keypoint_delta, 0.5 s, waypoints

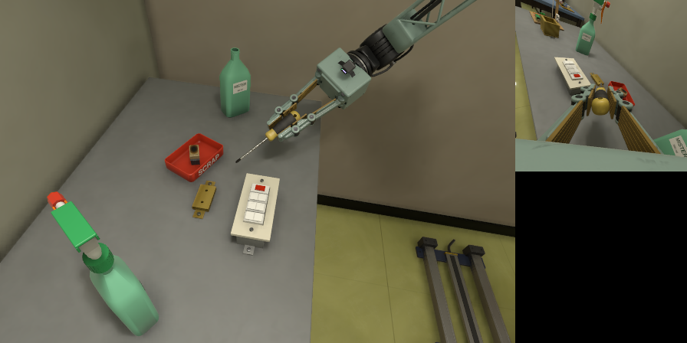R 85 492 608, -76 43 -48, -62 -30 72, 31. Base. Camera 631, 4 74 67, 100 -5 0

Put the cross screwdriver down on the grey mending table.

R540641493424403579478431545 B500500500
